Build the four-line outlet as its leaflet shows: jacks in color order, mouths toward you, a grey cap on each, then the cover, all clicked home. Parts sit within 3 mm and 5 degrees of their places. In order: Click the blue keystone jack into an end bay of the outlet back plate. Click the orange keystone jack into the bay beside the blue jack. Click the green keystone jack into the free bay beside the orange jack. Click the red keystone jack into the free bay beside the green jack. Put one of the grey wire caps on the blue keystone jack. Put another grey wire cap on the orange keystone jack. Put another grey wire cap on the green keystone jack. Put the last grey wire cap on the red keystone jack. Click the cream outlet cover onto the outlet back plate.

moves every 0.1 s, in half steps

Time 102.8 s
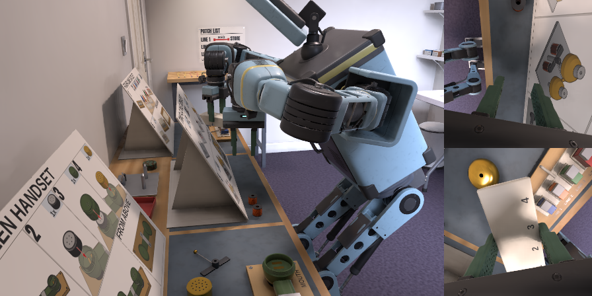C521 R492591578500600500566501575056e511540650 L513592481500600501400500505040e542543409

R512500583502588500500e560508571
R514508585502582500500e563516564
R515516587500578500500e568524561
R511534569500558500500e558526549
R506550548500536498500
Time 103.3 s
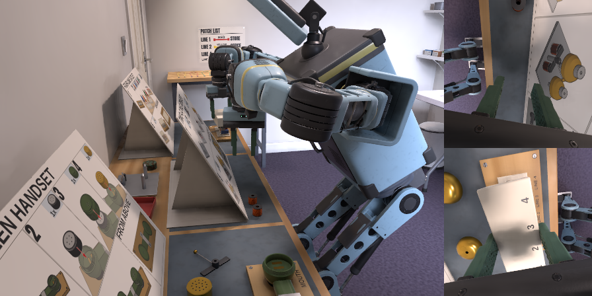C521 R495597599500600500598500518056e528545667 L514592481500600501400500505040e542542409

R503548522500516500500
R501536506
R500518500
hold
hold
R500506498
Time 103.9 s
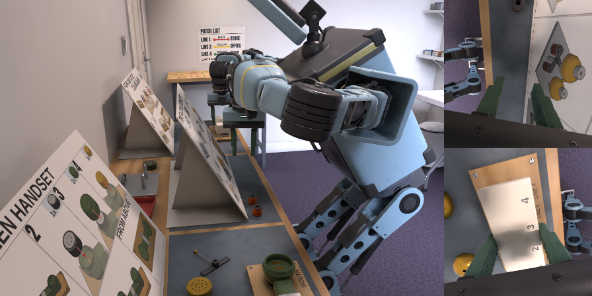C521 R496604601500600500599500514056e531548669 L514592481500600500400500505040e542542409

R498510498
R498510498
R500508500
R500508500
R500508500
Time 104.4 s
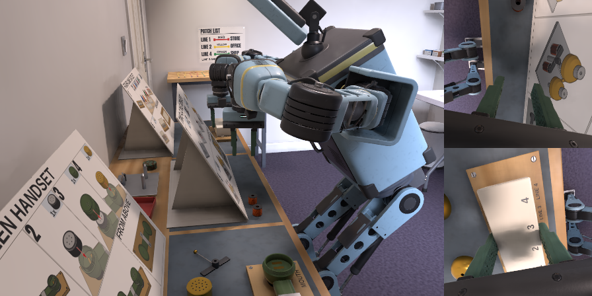C521 R495606601500600500599500514056e531549669 L514592481500600500400500505040e542542409

R500508500
R500508500
R500508500
R500508500
R500510500
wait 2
R500504500500500498515
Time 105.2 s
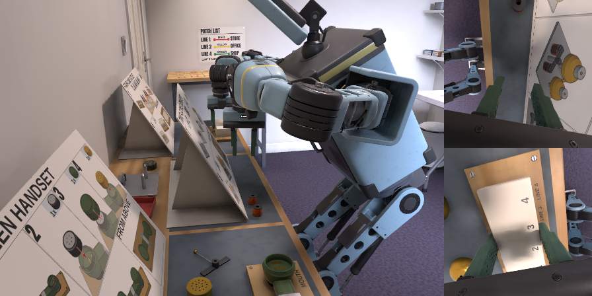C521 R495607601500600500599500514056e531550669 L514592481500600501400500505040e542542409

R500500500
hold
R500496500
R500482500
R499464506500500500510
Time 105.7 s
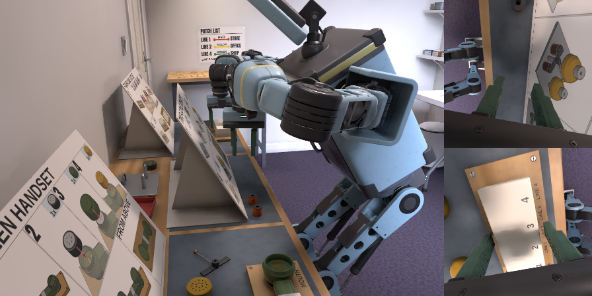C521 R495606601500600500599500514071e531549669 L514592481500600500400500505040e542542409

R498442529
R497428560
R495432589
R494444604
R494454595
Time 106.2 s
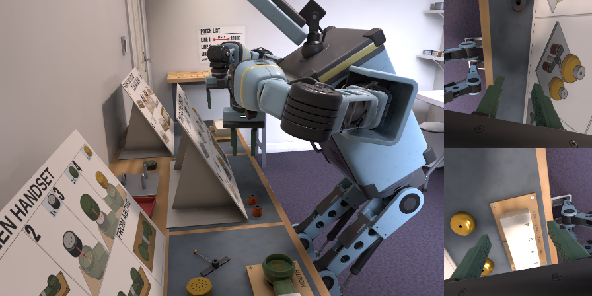C521 R494589619500600499599500513081e544549676 L514592481500600501400500505040e542542409

R494462579
R496476556502498502500
R498484537
R500492518
hold
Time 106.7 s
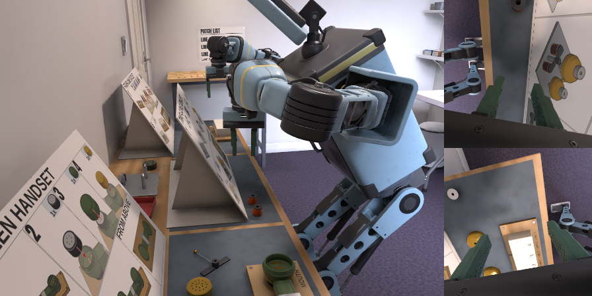C521 R494582633500600500599500514081e551551678 L514592481500600501400500505040e542542409

hold
hold
hold
hold
hold
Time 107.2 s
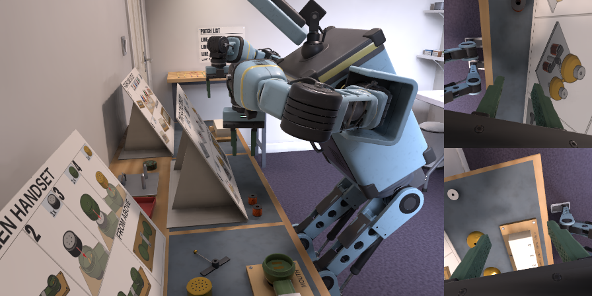C521 R494582633500600500599500514081e551551678 L514592481500600500400500505040e542542409

hold
hold
hold
hold
hold
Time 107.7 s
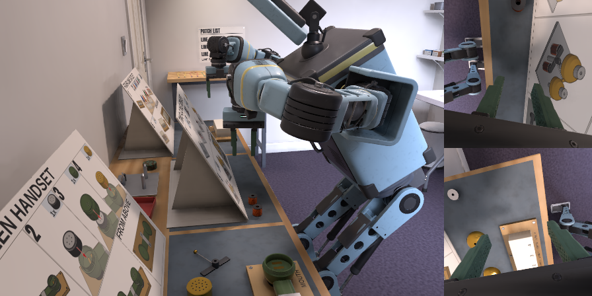C521 R494582633500600500599500514081e551551678 L514592481500600500400500505040e542542409

done
